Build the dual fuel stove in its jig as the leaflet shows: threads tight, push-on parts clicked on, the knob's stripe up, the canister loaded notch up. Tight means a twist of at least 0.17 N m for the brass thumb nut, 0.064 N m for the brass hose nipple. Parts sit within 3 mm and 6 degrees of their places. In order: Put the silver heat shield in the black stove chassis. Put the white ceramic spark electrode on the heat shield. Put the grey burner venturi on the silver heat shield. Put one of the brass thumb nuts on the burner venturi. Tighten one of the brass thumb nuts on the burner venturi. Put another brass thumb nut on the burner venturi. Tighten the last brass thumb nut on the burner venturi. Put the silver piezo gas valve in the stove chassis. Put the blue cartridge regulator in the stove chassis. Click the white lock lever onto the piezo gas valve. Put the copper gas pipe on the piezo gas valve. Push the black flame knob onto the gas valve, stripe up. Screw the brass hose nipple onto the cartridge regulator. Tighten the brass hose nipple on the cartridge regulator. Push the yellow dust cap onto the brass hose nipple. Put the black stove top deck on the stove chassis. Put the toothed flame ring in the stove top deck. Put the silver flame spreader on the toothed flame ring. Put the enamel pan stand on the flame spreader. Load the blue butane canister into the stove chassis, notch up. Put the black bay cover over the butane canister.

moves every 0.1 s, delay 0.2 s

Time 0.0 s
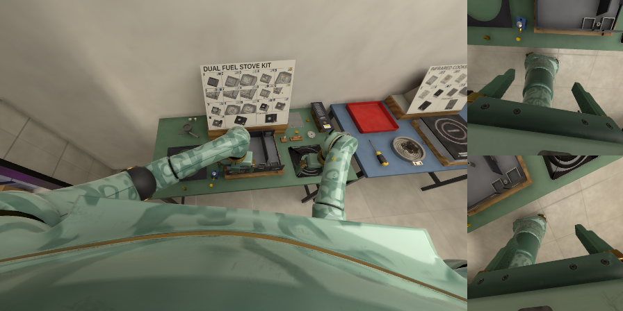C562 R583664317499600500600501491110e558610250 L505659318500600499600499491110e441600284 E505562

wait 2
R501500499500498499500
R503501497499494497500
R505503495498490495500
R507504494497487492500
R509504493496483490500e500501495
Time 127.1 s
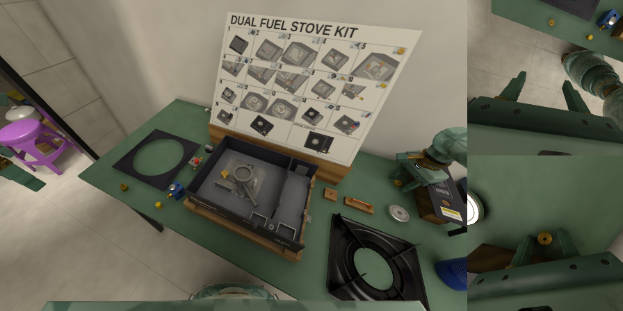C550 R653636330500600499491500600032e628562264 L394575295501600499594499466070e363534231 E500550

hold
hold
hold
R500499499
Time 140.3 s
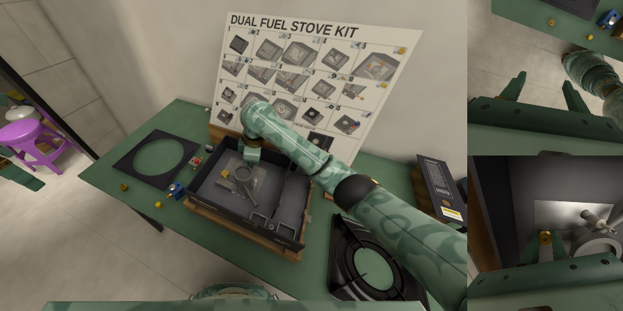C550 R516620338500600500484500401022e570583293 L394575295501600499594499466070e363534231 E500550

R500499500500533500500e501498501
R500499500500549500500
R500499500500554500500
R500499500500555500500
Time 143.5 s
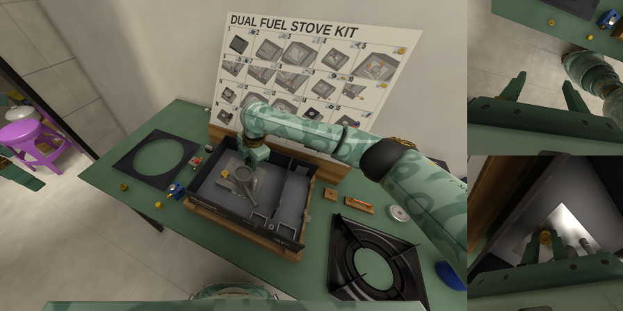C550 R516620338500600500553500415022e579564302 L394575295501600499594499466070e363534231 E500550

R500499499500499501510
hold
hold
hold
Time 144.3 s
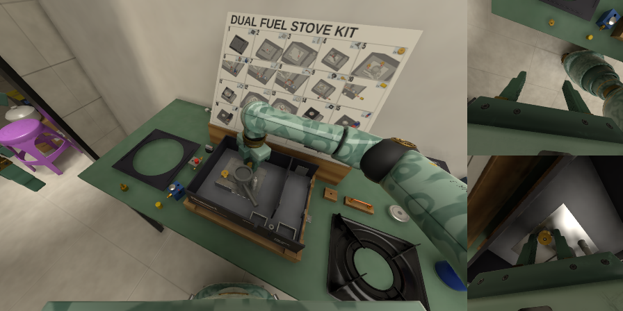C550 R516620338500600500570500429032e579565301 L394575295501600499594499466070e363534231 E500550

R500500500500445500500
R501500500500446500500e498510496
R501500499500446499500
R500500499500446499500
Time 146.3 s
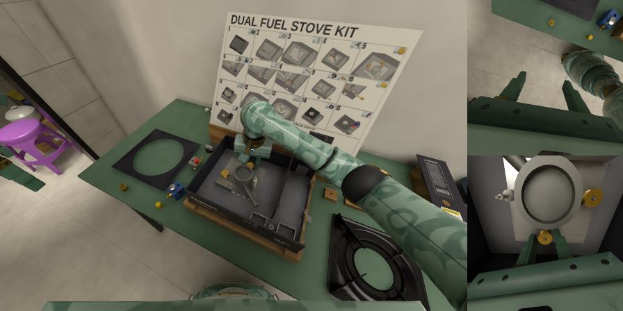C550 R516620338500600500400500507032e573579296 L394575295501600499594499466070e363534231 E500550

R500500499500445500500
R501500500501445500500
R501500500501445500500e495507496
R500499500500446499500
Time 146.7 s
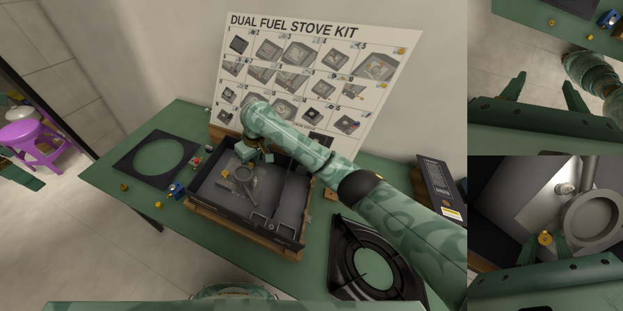C550 R516620338500600499425499434032e572581294 L394575295501600499594499466070e363534231 E500550

R500499499500458499500
R500499500500479500500
R501500500500494500500
hold
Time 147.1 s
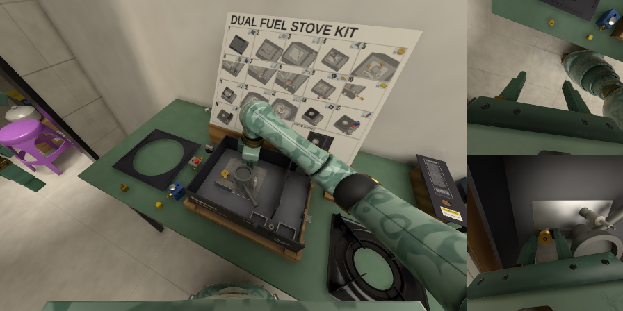C550 R516620338500600500482500402032e570583293 L394575295501600499594499466070e363534231 E500550

hold
R500499499500500500484
hold
hold
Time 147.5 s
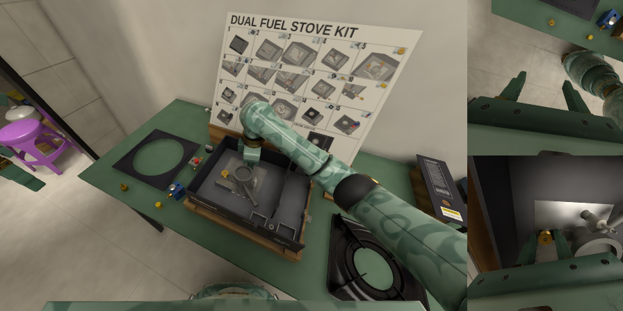C550 R516620338500600500484500401027e570583293 L394575295501600499594499466070e363534231 E500550

hold
R500500500500512500500e499501499
R500500500500533500500
R500500500500549500500
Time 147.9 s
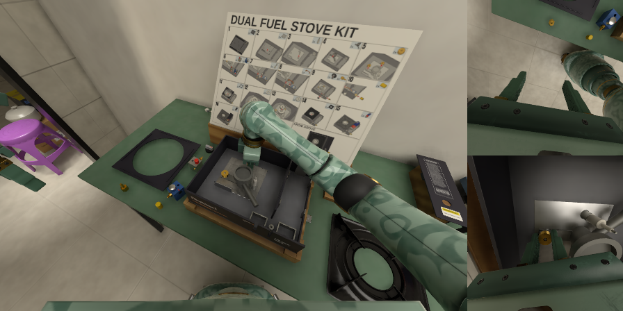C550 R516620338500600500483500402022e570583293 L394575295501600499594499466070e363534231 E500550

R500500500500554501500
R500500500501555501500e505497502
R500500500501555500500
R500500500500555500500
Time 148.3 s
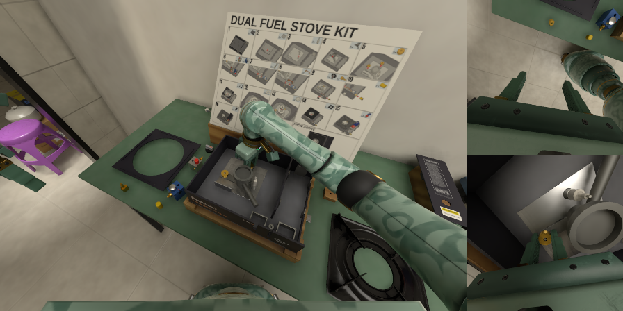C550 R516620338500600500418500443022e572581294 L394575295501600499594499466070e363534231 E500550

R500500500500554500500
R500500500500555500500e503496502
R500499500500555500500
R500499500500555501500
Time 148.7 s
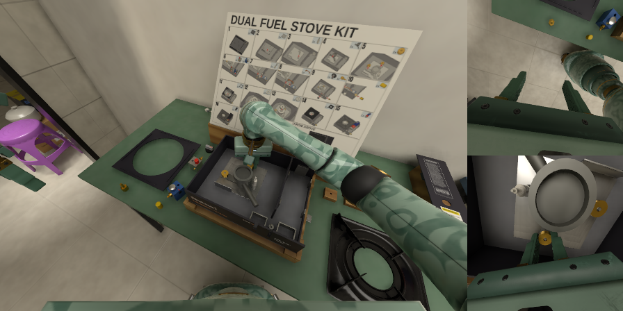C550 R516620338500600500400500508022e573579296 L394575295501600499594499466070e363534231 E500550

R501499500501555501500
R501499500501555500500
R501499500500555500500e502496502
R501499500500554500500
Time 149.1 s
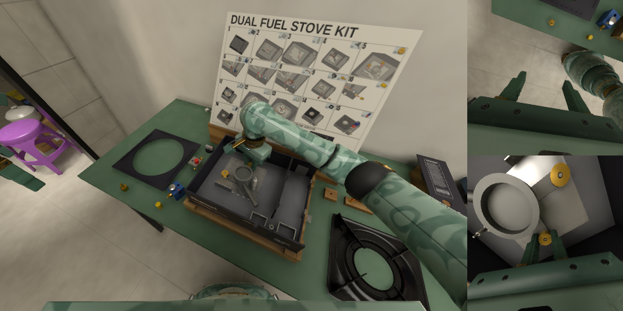C550 R516620338500600500437500578022e575576297 L394575295501600499594499466070e363534231 E500550

R501499500500555501500
R501499500500554501500
R501499500500554500500
R501499500500554500500e502494502
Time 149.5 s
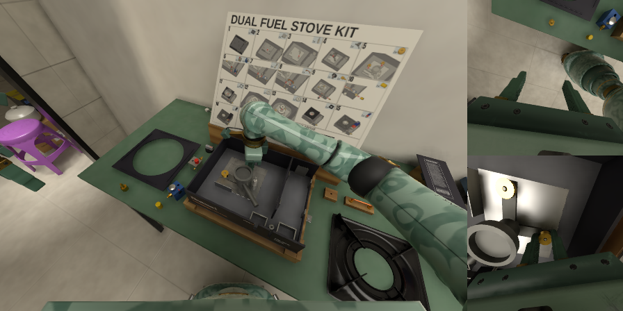C550 R516620338500600500521500598022e576573298 L394575295501600499594499466070e363534231 E500550

R501499499500555500500
R501499499500555500500
R501499499500555500500
R501499499500555500500
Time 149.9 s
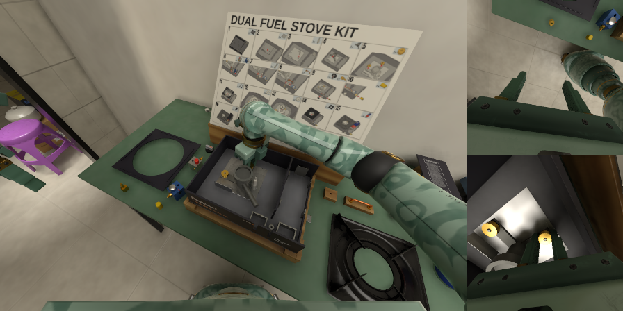C550 R516620338500600500578500562022e577571299 L394575295501600499594499466070e363534231 E500550

R500499499500555500500e502495502
R500499499500554501500
R500499499500555501500
R500499499500555501500
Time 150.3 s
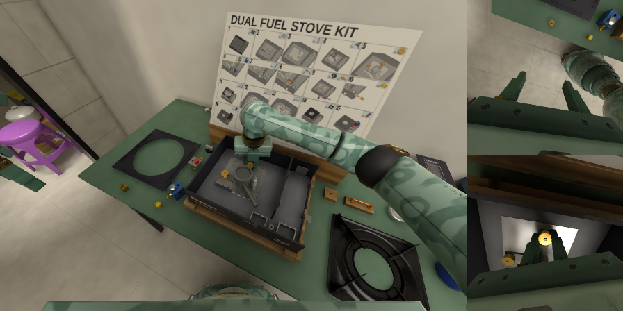C550 R516620338500600500599500487022e578568300 L394575295501600499594499466070e363534231 E500550

R500499499500554501500
R500499499500543500500
R500499499500522500500
hold
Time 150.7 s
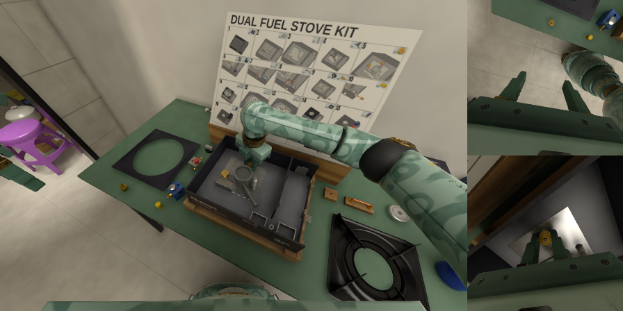C550 R516620338500600499562499421022e579564302 L394575295501600499594499466070e363534231 E500550

hold
hold
hold
hold
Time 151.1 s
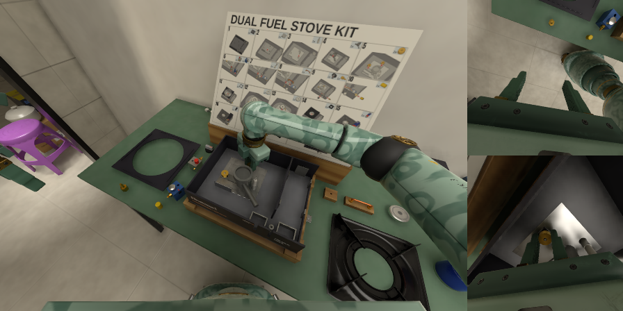C550 R516620338500600499553499415022e579563302 L394575295501600499594499466070e363534231 E500550

R499499498
hold
hold
hold
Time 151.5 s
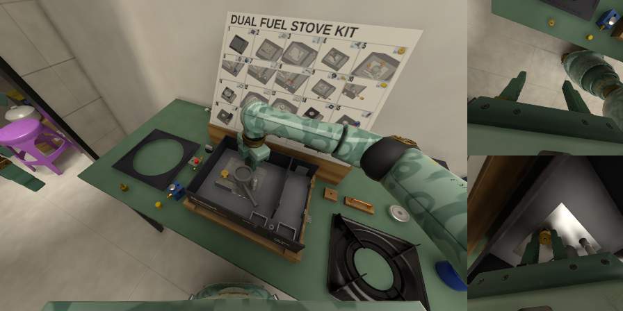C550 R516620338500600499553499415022e579563302 L394575295501600499594499466070e363534231 E500550

R499499498500500500510
hold
hold
hold
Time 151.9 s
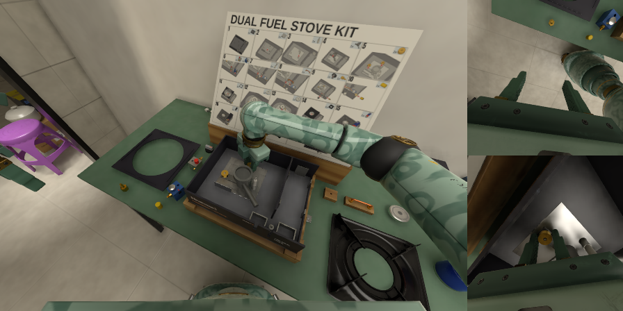C550 R515620337500600499553499415032e579563302 L394575295501600499594499466070e363534231 E500550

R501499500500488500500
R501499500500467500500e499508497
R500500500500452500500
R500500500500446500500
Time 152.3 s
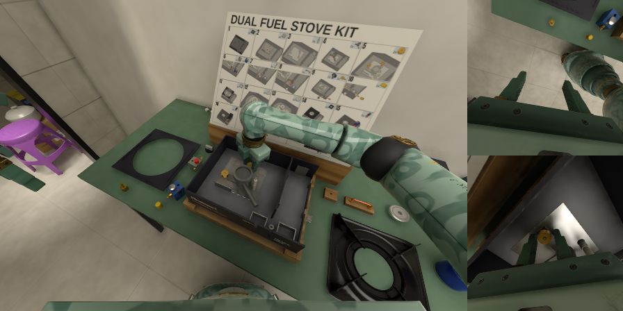C550 R516620337500600499563499422032e579564302 L394575295501600499594499466070e363534231 E500550

R500500500501445500500
R500500500501445500500
R501500499500446499500e497509497
R501499500500446499500
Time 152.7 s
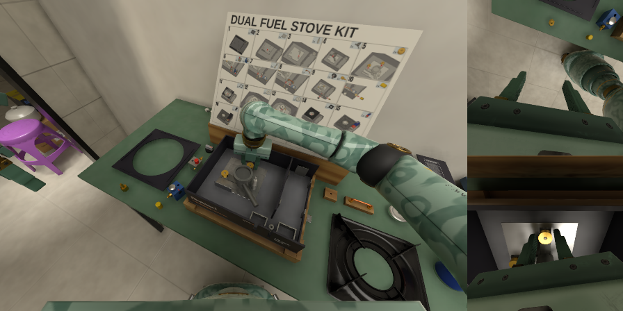C550 R515620337500600500599500489032e578567301 L394575295501600499594499466070e363534231 E500550

R500500500500446500500
R500500500500445500500
R500500499500446499500
R500500499500446499500e496508496
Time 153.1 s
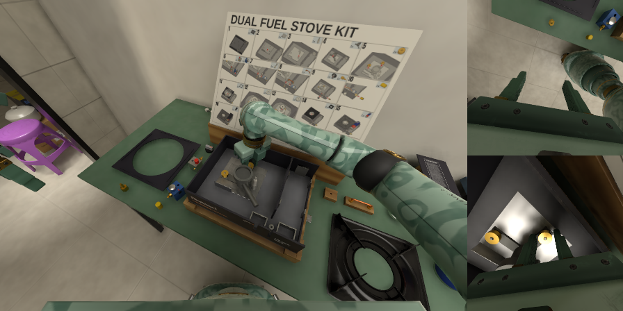C550 R516620338500600500578500563032e577571299 L394575295501600499594499466070e363534231 E500550

R500499500500446500500
R500499500500446500500
R500500500501445500500
R500500500501446500500e496508497
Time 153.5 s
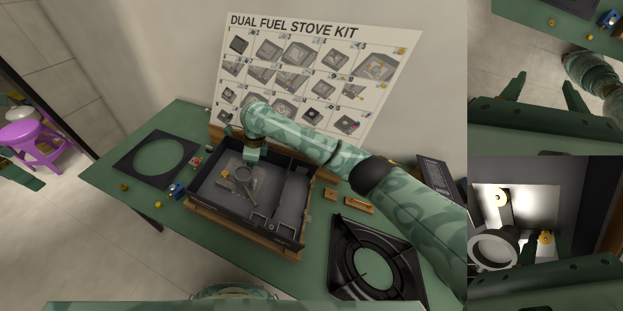C550 R516620338500600500509500600032e576574298 L394575296501600499594499466070e363534231 E500550

R500500499500446499500
R500499499500446499500
R500499500500446500500
R501500500500445500500e496509496
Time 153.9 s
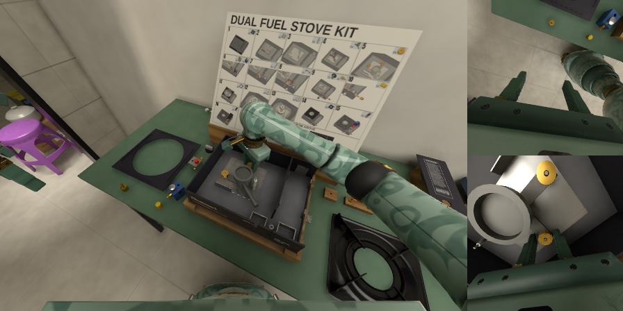C550 R515620337500600500429500570032e575577297 L394575295501600499594499466070e363534231 E500550

R501500499500445500500
R500500499501445500500
R500500500501446500500
R500500500500445499500e494507496
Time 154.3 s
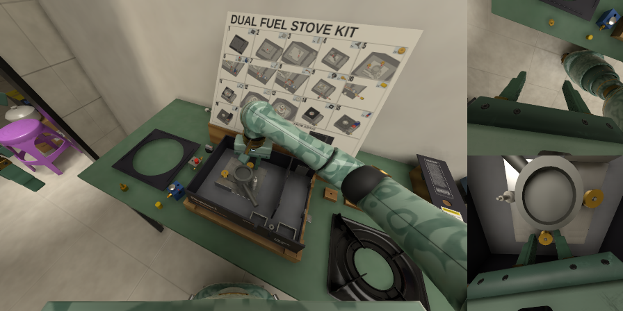C550 R516620337499600499400500508032e573579295 L394575295501600499594499466070e363534231 E500550

R500499500500445499500
R500499499500445500500
R500499499500446500500
R500500499500446500500e494507495
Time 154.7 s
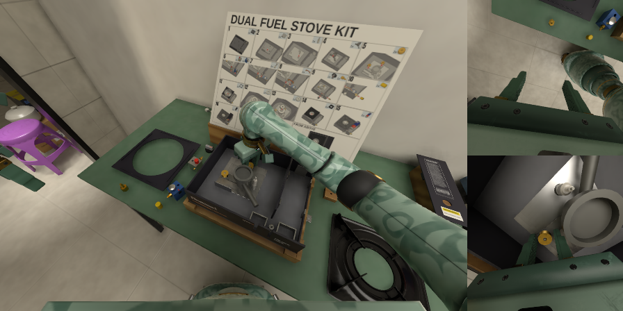C550 R516620337500600500425500434032e571581294 L394575295501600499594499466070e363534231 E500550

R500500500500457500500
R500500500500478500500
hold
hold
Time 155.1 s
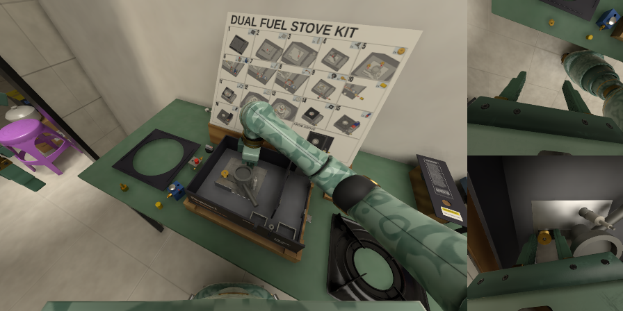C550 R516620338500600499483499401032e569584293 L394575295501600499594499466070e363534231 E500550

hold
hold
hold
R501500500
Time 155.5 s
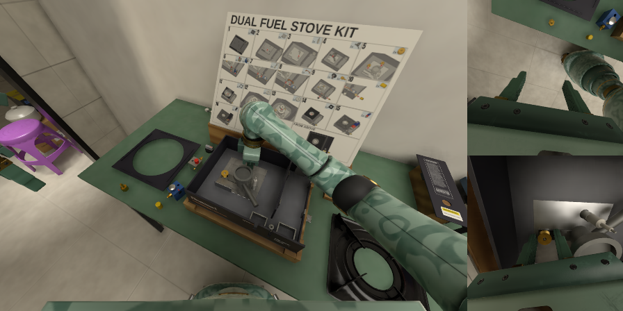C550 R515620337500600499483499401032e569584293 L394575295501600499594499466070e363534231 E500550

hold
hold
hold
R500500500500500500484
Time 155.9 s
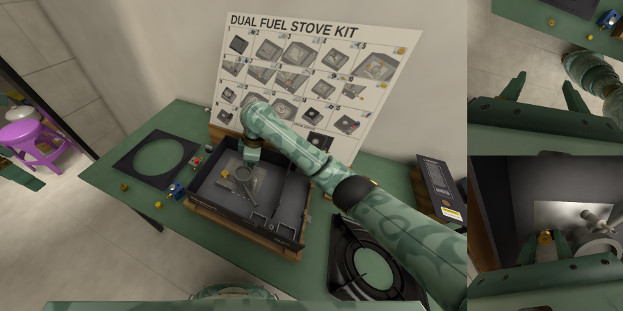C550 R516620338500600500483499401032e570584293 L394575295501600499594499466070e363534231 E500550

hold
hold
hold
R500499500500512500500
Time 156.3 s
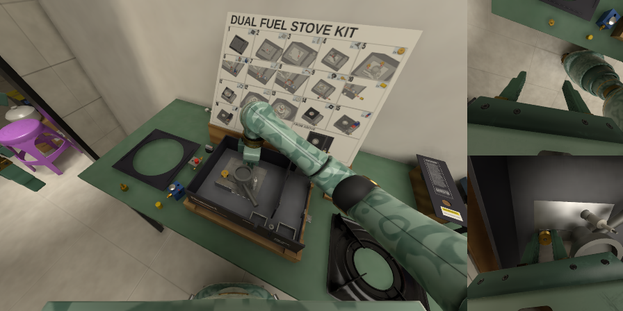C550 R516621338500600499483499401023e569584293 L394575295501600499594499466070e363534231 E500550

R500499500500533500500
R500499500500548500500
R500499500500554500500e504496503
R500499500500554500500
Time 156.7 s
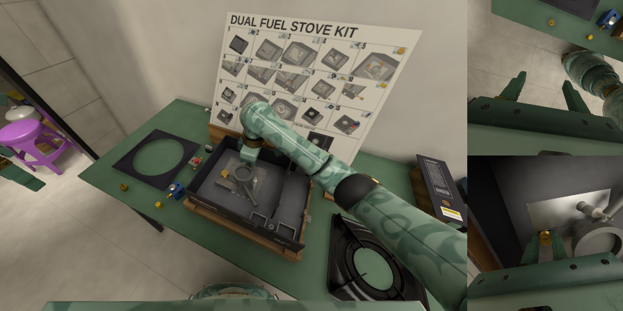C550 R516621338500600499454499411022e570583293 L394575295501600499594499466070e363534231 E500550

R500499500500555500500
R500499500501555500500
R500499500501554500500e503495502
R500499500500554501500
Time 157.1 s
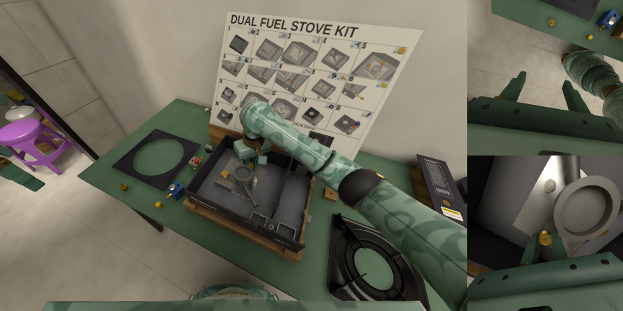C550 R516620338500600499405500470022e572581295 L394575295501600499594499466070e363534231 E500550

R500499500500554501500
R500499500500555500500
R500499500500555500500e503495502
R501499500500555500500
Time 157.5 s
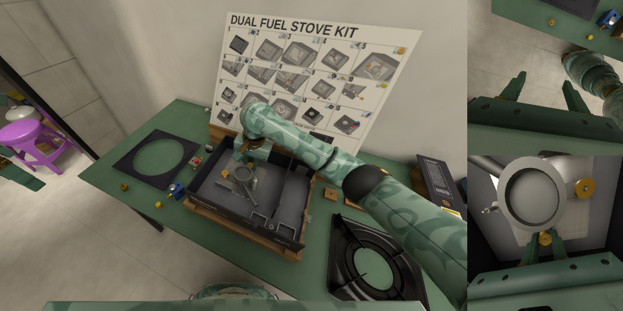C550 R516621338500600500412500547022e574578296 L394575295501600499594499466070e363534231 E500550

R501499500501554500500
R501499500501554500500
R501499500500555501500
R501499500500554501500e503496502
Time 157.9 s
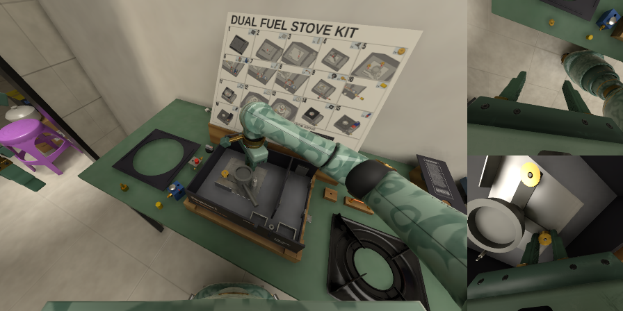C550 R516621338500600500472500596022e575576297 L394575295501600499594499466070e363534231 E500550

R501499500500554500500
R501499499500554500500
R501499499500555500500
R501499499500555500500
